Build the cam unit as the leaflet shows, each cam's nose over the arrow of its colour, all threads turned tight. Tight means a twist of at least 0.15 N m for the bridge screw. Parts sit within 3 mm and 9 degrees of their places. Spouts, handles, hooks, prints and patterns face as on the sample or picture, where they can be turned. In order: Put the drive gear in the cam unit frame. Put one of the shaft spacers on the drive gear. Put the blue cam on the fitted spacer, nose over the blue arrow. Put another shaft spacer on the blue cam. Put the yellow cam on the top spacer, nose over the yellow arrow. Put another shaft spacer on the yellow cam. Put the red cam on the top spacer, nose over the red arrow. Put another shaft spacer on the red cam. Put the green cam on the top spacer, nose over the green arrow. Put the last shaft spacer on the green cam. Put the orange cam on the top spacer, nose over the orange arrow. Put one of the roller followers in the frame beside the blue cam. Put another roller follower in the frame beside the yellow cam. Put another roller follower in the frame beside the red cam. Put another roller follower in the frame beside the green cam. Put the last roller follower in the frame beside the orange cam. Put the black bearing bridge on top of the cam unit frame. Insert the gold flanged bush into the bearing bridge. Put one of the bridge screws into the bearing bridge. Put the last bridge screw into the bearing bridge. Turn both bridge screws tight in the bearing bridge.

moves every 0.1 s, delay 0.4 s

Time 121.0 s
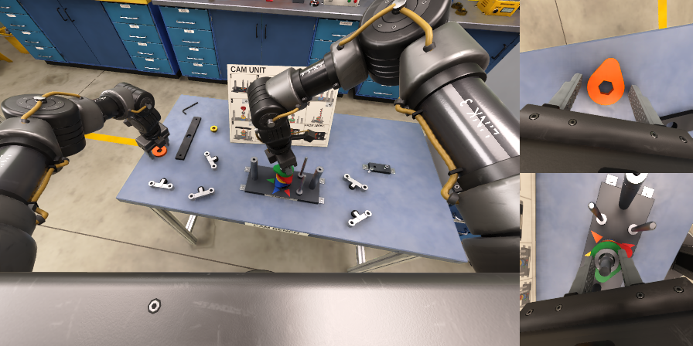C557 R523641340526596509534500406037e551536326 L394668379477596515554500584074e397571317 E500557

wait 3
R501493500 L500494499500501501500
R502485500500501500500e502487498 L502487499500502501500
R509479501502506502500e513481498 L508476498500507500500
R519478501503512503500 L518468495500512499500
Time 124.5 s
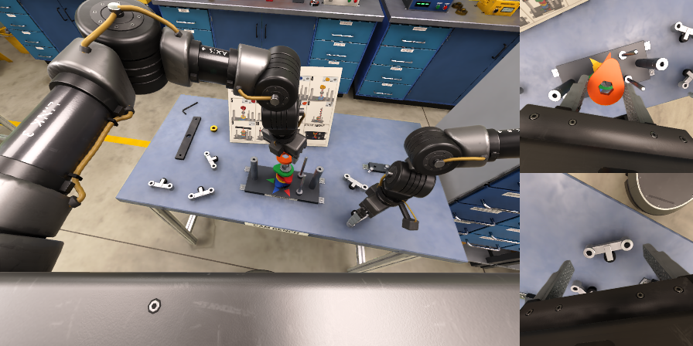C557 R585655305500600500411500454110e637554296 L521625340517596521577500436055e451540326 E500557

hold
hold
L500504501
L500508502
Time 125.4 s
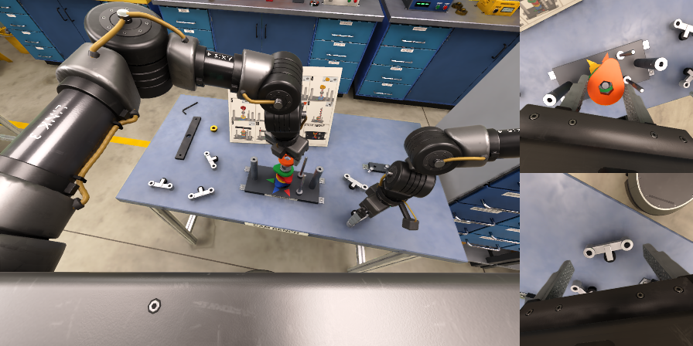C557 R585655305500600500411500454110e637554296 L522628341517596521576500435055e453542326 E500557

L499509500e501503500
L500504500
L500501500
L500501500500499500500
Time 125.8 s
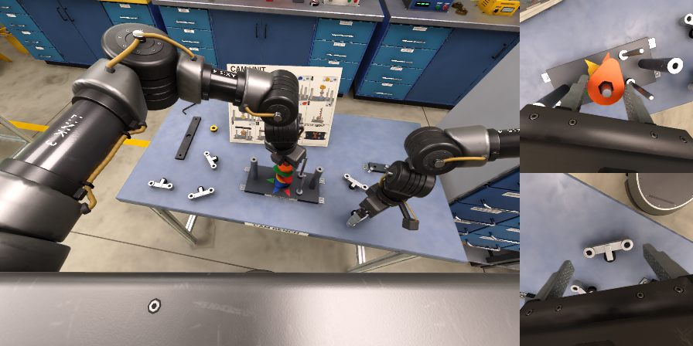C557 R585655305500600500411500454110e637554296 L522637341517596521576500435055e454548326 E500557

hold
hold
R499504500
R498509500
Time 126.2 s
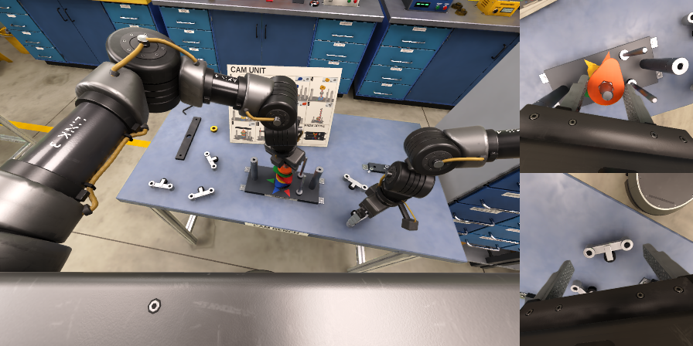C557 R585655305500600500411500454110e636554296 L522639341518596521576500435055e454549326 E500557

R498517499
R499522499
R500520500
R500513500
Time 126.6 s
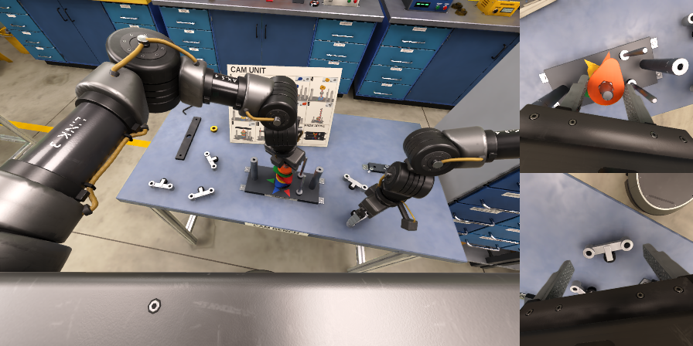C557 R585656305500600500411500454110e636554296 L522639341518596521577500436055e454549326 E500557

R500506500
R500502500
hold
R500500500500501500471 L500500500500500500513
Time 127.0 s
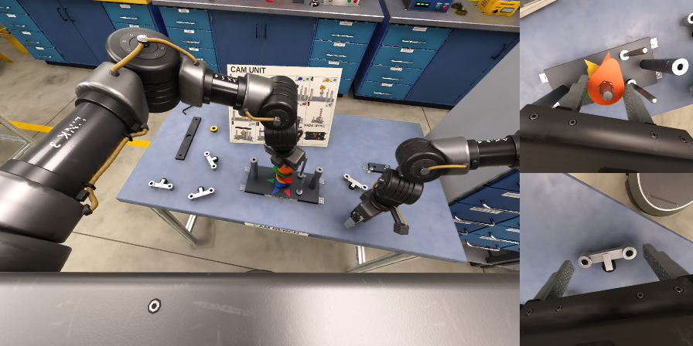C557 R585664304500600500411500454110e635560297 L522639341518596521577500436055e454549326 E500557

hold
hold
hold
hold
hold
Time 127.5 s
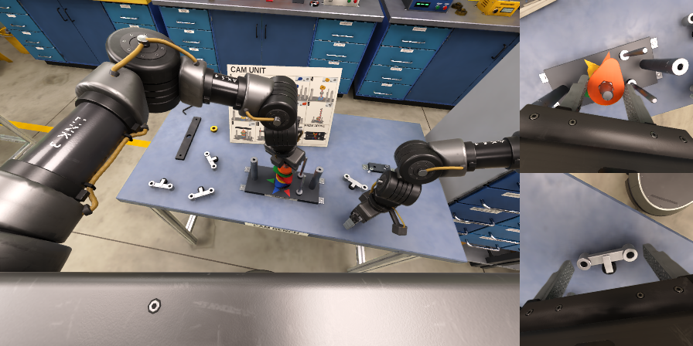C557 R585665305500600500411500454110e635561297 L522639341518596521577500436055e454549326 E500557

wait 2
R499491500500498500500 L499492499
R497479501500495500500 L496484497500499500500
R491464506500489500500 L483484486497493500500
R483454511500484500500e489466516 L468490473495486500500
R473452518500481500500 L455498468493482500500
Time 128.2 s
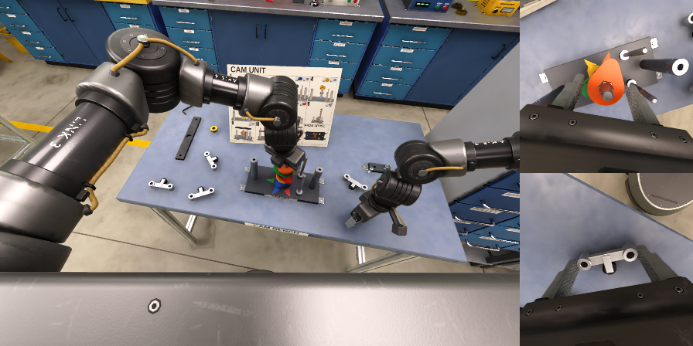C557 R585665304500600500411500455093e635561297 L522639341518596521577500436068e454549326 E500557

R467454522499480499500 L449503470493481500500e464499503
R462459526499479499500 L445507474493480500500e461494502
R461463528500479500500 L445509478493480501540e462493500
R459467529500480501500 L444510484493480501540e458499498
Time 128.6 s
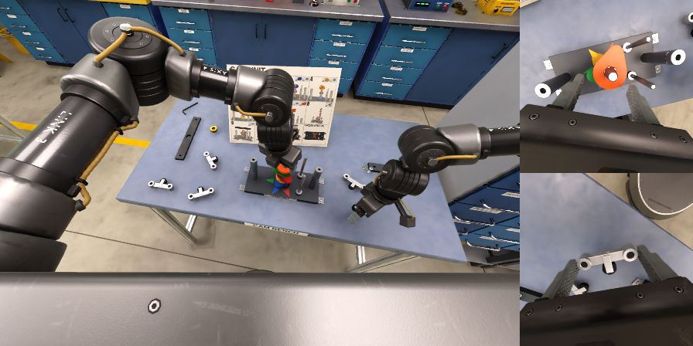C557 R581653307499600500418500443093e633552299 L516634335516597519582498443068e448546327 E500557

R457472529500480500500 L442514487493480501540
R454474531500480500500 L442513494494480502534
R453480532500480500500e454484520 L442516499494481502500
R455490531501481500500e456489518 L443519505494480502500
